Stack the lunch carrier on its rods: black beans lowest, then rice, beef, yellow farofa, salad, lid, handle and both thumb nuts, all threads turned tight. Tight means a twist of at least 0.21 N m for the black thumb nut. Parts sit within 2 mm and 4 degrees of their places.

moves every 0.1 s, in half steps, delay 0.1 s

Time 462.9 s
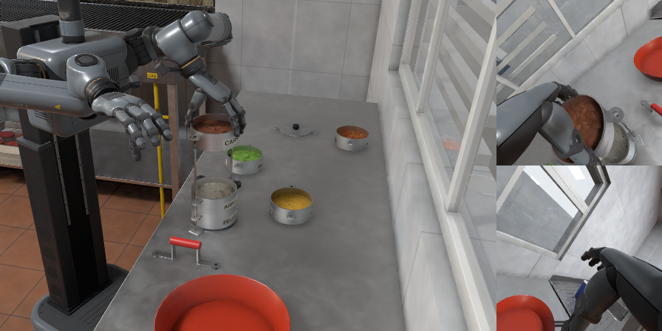C529 R454603450543580458545441433096t517473615i531620615m506621616r481621612e331584487 L478620522497600499403498525096t517515621i530388620m506385621r482391621e475585616

Li499524506
Li499524506
Li500524506
Lt498470503i500524506
L498496501i500524506
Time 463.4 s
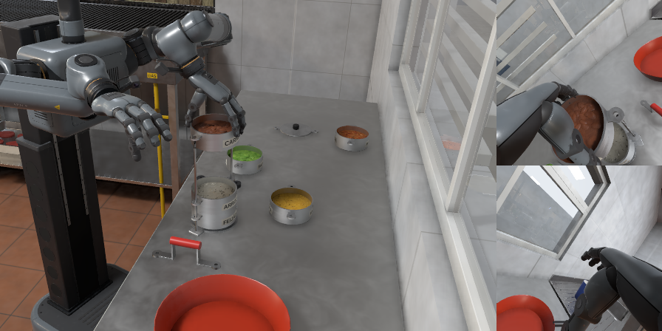C529 R454603449543580458545441433096t517473615i531620615m506621616r481621612e331584487 L478620522497600499403498525096t517515621i530388620m506385621r482391621e475585616

Li500523506r501514504
Li500523506
Li500523506r501515504
Lt497470503i500523506
Li500523506
L498498501497500499500i500523506
L498500501496498501500i500523506
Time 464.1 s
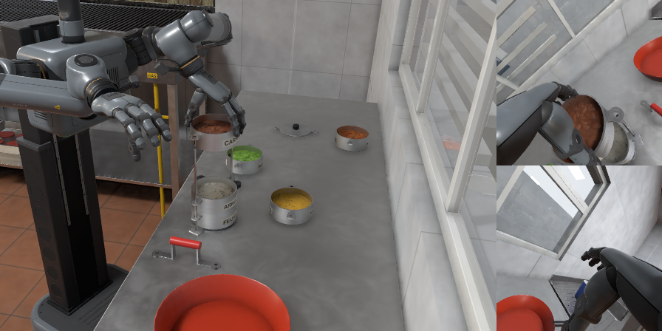C529 R454603449543580458545441433096t517473615i531620615m506621616r481621612e331584487 L478619522497600499403498525096t517515621i530388620m506385621r482391621e475585616

L499502503i500523506r501516503
L499504503t498471503i500523506m500518503
L500506500i500523506
L500508500i500523506
